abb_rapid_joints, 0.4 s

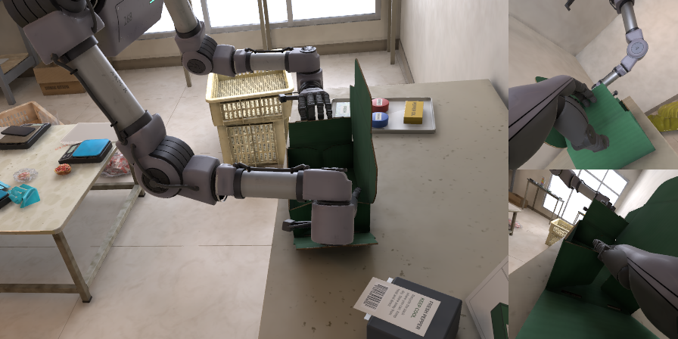R joints 18 1 72 59 -95 -86, 448 -102 808, -11 35 -93, 2 94 35, 27, tips 54 104 74, 30 140 101, 5 153 102, -20 145 97, -44 122 85. L joints -4 21 94 112 -78 -91, 382 132 908, 15 -79 -59, -11 58 -81, 67, tips 15 -5 124, 24 -87 125, 5 -87 125, -14 -88 122, -37 -88 109. Torso joints 532. Base. Camera 574 -929 1512, -26 80 -54, 96 23 -13
T_ROB_R: MoveAbsJ [17.8,1.5,71.7,59.1,-94.7,-85.6], vmax, fine, tool0;
T_ROB_R: g_MoveTo 27.2;
T_ROB_R: Set_thumb [53.7,104.4,74.5];
T_ROB_R: Set_index [29.9,140.2,101.0];
T_ROB_R: Set_middle [5.0,153.1,102.1];
T_ROB_R: Set_ring [-20.1,145.0,97.1];
T_ROB_R: Set_little [-44.3,122.2,85.2];
T_ROB_L: MoveAbsJ [-4.2,21.1,94.0,111.8,-77.7,-90.7], vmax, fine, tool0;
T_ROB_L: g_MoveTo 66.7;
T_ROB_L: Set_thumb [15.0,-5.3,124.0];
T_ROB_L: Set_index [24.1,-86.6,125.4];
T_ROB_L: Set_middle [5.0,-87.5,125.4];
T_ROB_L: Set_ring [-14.5,-88.2,121.6];
T_ROB_L: Set_little [-36.7,-88.1,108.9];
Set_torso [532.1];
Set_base [0.0,0.0,0.0];

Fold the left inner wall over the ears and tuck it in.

T_ROB_R: MoveAbsJ [17.7,1.5,71.1,59.2,-94.5,-86.0], vmax, fine, tool0;
T_ROB_R: g_MoveTo 28.4;
T_ROB_R: Set_thumb [56.8,103.1,74.5];
T_ROB_R: Set_index [30.7,142.9,97.3];
T_ROB_R: Set_middle [5.0,153.2,102.3];
T_ROB_R: Set_ring [-20.0,145.3,96.9];
T_ROB_R: Set_little [-44.2,121.7,86.0];
T_ROB_L: MoveAbsJ [-0.9,16.4,82.9,118.4,-82.8,-99.3], vmax, fine, tool0;
T_ROB_L: Set_thumb [15.0,-5.9,124.0];
T_ROB_L: Set_index [24.3,-87.0,125.4];
T_ROB_L: Set_middle [5.0,-87.9,125.5];
T_ROB_L: Set_ring [-14.5,-87.8,121.6];
T_ROB_L: Set_little [-36.7,-87.1,109.0];
Set_base [0.0,-0.1,0.0];
